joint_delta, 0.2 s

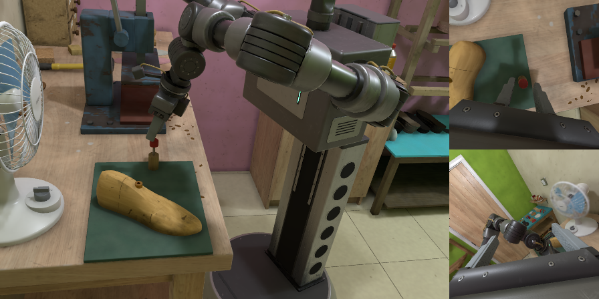R joints 115 51 -42 143 -64 -2 -7, 387 -113 448, 58 80 -15, 73 -59 -34, 110. L joints 114 8 -97 108 -69 5 -30, 494 -10 117, 24 -22 -95, -68 -74 0, 38. Torso joints 659. Camera 836 797 623, -48 -70 -53, -86 50 11

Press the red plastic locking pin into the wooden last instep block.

L485498492505505481501500
